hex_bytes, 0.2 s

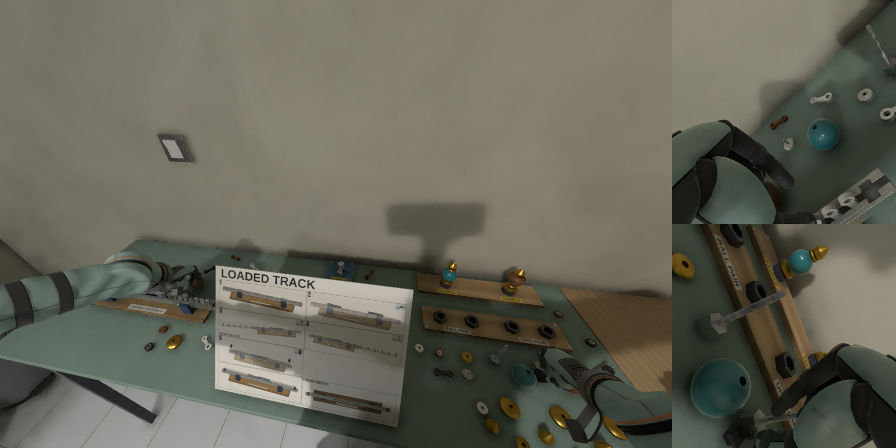R 465 571 205, 30 95 13, -7 -12 99, 7, tips 13 26 104, 13 53 105, 6 37 62. L -402 513 394, 0 100 0, -3 0 -100, 13, tips 12 -21 104, 13 -58 105, 5 -36 62. Base. Head 10 31. Camera 627, -1 59 80, 100 2 0

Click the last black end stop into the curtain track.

7FC802818800800800EA4800800800800800800800800800800800800800800800D64800800800800800800800800800800800800800800
